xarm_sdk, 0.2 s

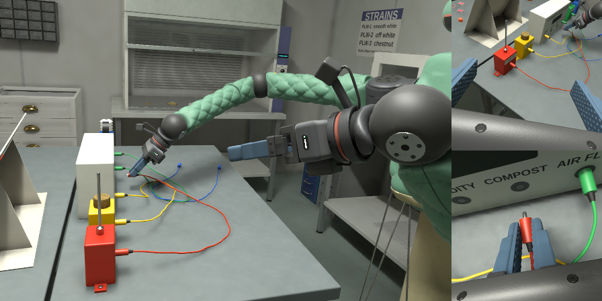R 762 -710 64, 61 -22 -76, -33 -94 0, 13. L 861 25 362, 20 -91 -37, -98 -19 -7, 110. Camera 1222 411 512, -58 -77 -28, -81 58 7
right.set_servo_cartesian([762.2, -710.1, 63.6, 179.7, -40.2, -19.1])
right.set_gripper_position(100)
left.set_servo_cartesian([861.4, 24.6, 362.1, -168.9, -68.0, -89.6])
left.set_gripper_position(850)

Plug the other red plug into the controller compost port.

right.set_servo_cartesian([767.2, -712.2, 59.6, 179.7, -40.4, -19.0])
right.set_gripper_position(0)
left.set_servo_cartesian([861.0, 24.6, 362.3, -169.0, -68.0, -89.4])
